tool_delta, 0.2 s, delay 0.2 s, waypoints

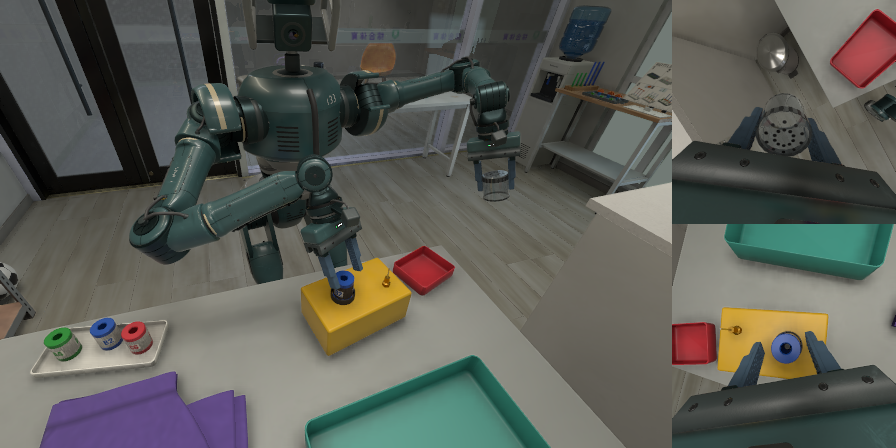R 38 453 442, 32 90 -30, -69 0 -73, 58. L 415 378 689, 27 93 -25, -83 36 42, 59. Base. Camera 615, 2 60 80, 100 -4 0

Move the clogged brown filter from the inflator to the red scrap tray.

R486501527500500500500 L501500500500500500488 B500500500
